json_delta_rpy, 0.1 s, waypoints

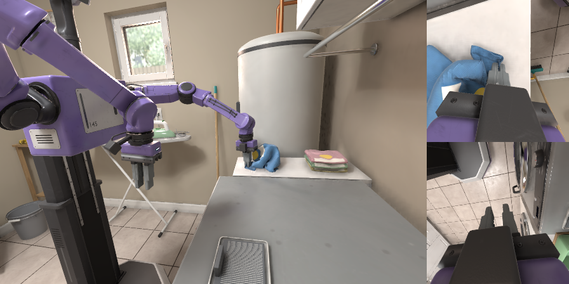R 375 -181 983, -9 0 -100, 100 -2 -9, 21. L 645 285 864, 5 -2 -100, -91 40 -5, 2. Base. Camera 689 -628 1222, -22 94 -25, 98 21 -6

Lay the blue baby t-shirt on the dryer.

{"right": {"position": {"x": 0.8, "y": 0.3, "z": -0.3}, "rotation": {"roll": 0.0, "pitch": 0.1, "yaw": 0.0}, "grip": 0.21}, "left": {"position": {"x": -7.2, "y": -5.3, "z": 45.9}, "rotation": {"roll": 0.6, "pitch": -2.3, "yaw": 5.2}, "grip": 0.02}, "base": {"forward": 0.2, "left": 0.0, "turn_left": 0.0}}
